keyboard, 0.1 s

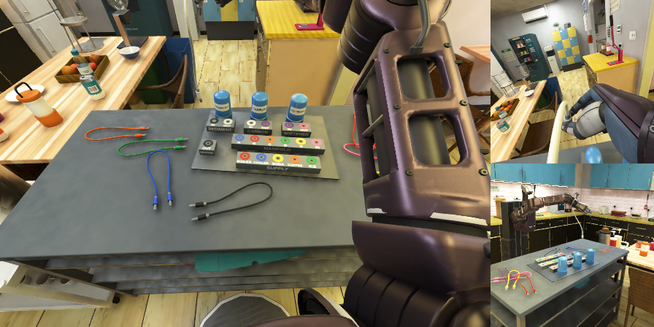R -107 105 610, -76 59 28, 35 0 94, 3, tips 13 28 104, 13 50 106, 6 38 53, -9 36 47, -18 35 42. Base. Head -20 50. Camera 510, 0 77 64, 100 0 0

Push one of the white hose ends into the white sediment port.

> a1 x3
